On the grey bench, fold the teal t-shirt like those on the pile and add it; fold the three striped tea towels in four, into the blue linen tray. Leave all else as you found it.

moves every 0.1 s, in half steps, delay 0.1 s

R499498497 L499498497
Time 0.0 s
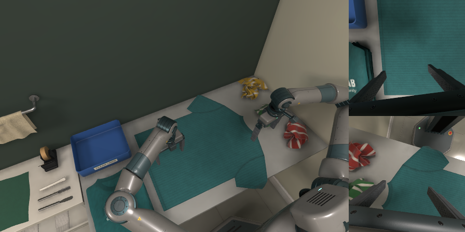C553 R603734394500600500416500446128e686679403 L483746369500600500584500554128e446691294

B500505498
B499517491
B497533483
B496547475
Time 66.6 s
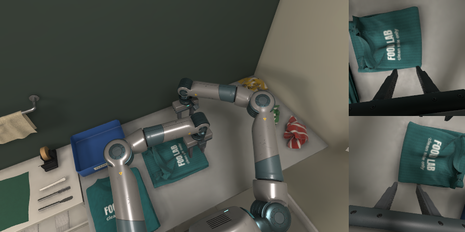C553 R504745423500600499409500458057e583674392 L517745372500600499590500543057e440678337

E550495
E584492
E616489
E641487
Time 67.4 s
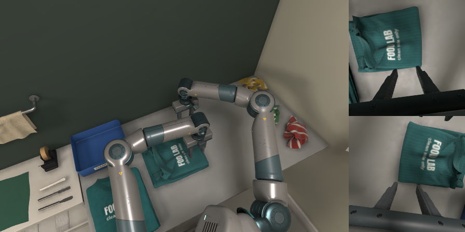C553 R504745423500600499409500458057e583675392 L517745372500600499590500543057e440678337

E606490
E570493
hold
hold
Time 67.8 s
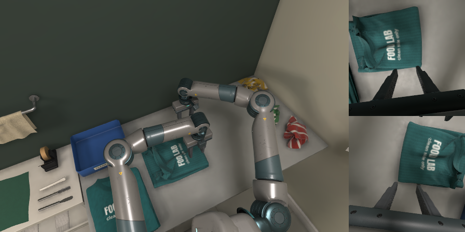C553 R504745423500600499409500458057e583674392 L517745372500600499590500543057e440678337

hold
hold
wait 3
E492501
E471501
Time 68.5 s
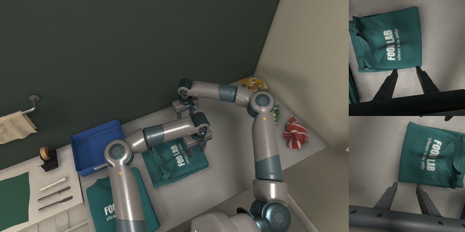C553 R504745423500600499409500458057e583675392 L517745372500600499590500543057e440678337

E439503
E404504
E374505
E354506
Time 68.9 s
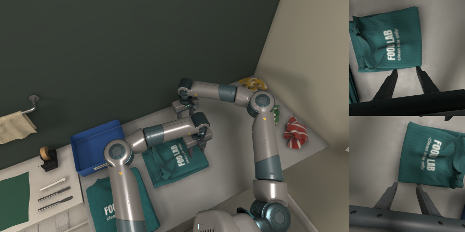C553 R504745423500600499409500458057e583675392 L517745372500600499590500543057e440678337

E344506
E346506
E359506
E384505
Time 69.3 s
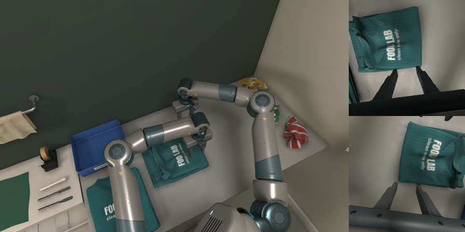C553 R504745423500600499409500458057e583675392 L517745372500600499590500543057e440678337

E417503
hold
hold
hold
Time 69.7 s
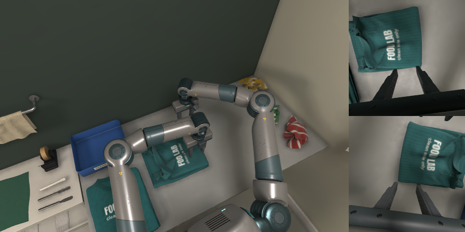C553 R504745423500600499409500458057e583674392 L517745372500600499590500543057e440678337

hold
hold
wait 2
R506508501501500503496 L512508499501498503497
R513520506500500504493 L525520499500494504494
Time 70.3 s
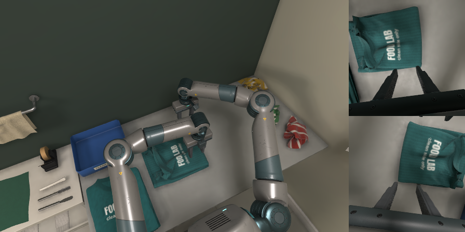C553 R504745423500600499409500458057e583674392 L517745372500600499590500543055e440678337

R523540513498500508500 L544540501498490508500
R530556516495500511497 L556558503497486512496
R528570516494500513500 L556574504496484513500
R523582513496500513500 L552582503495484515500
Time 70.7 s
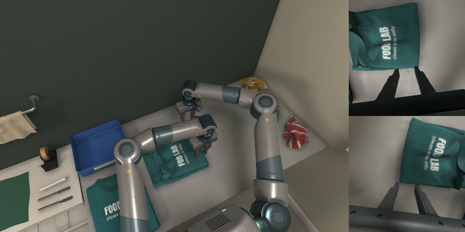C553 R508751425496600498409495458047e588678392 L524751373495600498588505548047e447679339

R513588506497500512500e529554509 L539590501497486512500
R504592502498500508500e515552510 L529592499498490508500
R499582497e503540508 L516582499
R495566496e497534507 L508566497
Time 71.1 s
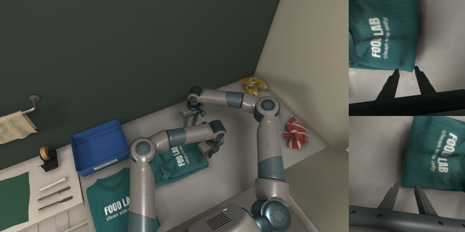C553 R510766427490599495410489458047e594687394 L530766373489599495583512554047e459687343

R495540496e496522505 L504540497
Re496514503
hold
hold
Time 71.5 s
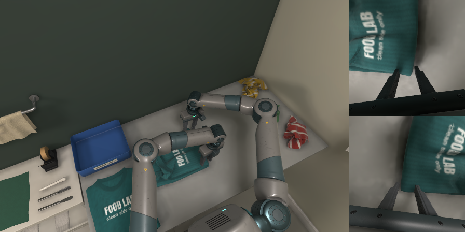C553 R510773427489599495410488458047e593691395 L531773373489599495583512554047e461691344

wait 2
R499506497 L498506499
R497520496 L495520502
R495532496 L493532501
R495536497 L493536501
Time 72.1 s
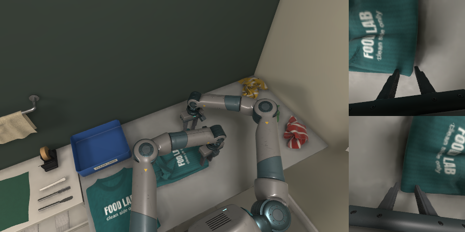C553 R510774427489599495410488458047e593692395 L531774373489599495583512554047e461692344

R495532497 L494530499
R497522496 L497520496500500500497
R497512496 L497512496
L497508496
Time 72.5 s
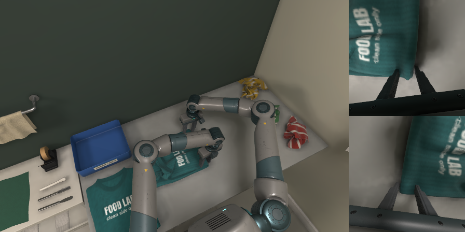C553 R509779427489599495410488458047e592695396 L530779374489599495583512554047e461695345

hold
L499504497
hold
R500504496
L498504499501500498503
